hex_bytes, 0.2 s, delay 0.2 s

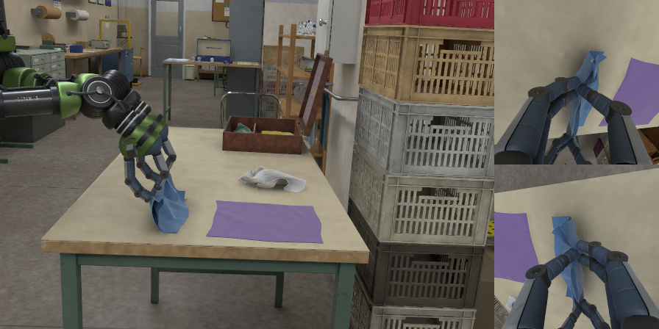R -196 360 1131, 20 98 1, -98 20 -4, 0, tips 0 -6 145, 12 8 147, -12 8 147. L -202 359 1272, 20 98 1, 98 -20 8, 0, tips 0 9 145, 12 -4 146, -12 -4 147. Base. Camera 1286, 1 25 97, 100 -5 0

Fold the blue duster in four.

7F88CC84A8AD80080AFFF80080080080080080080080080081073F8457567F07FCFFF800800800800800800800800800800800800
